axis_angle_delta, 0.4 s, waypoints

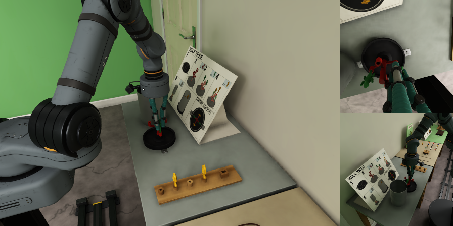R 430 215 879, -2 -2 -100, 48 -88 1, 14. Base. Camera 308 -492 1389, 20 82 -54, 96 -28 -7

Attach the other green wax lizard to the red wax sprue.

position: 0.0 0.0 -0.3; rotation: 0.68 -0.74 -0.01 0.1; gripper: 0.9
base: 0.0 0.0 0.0
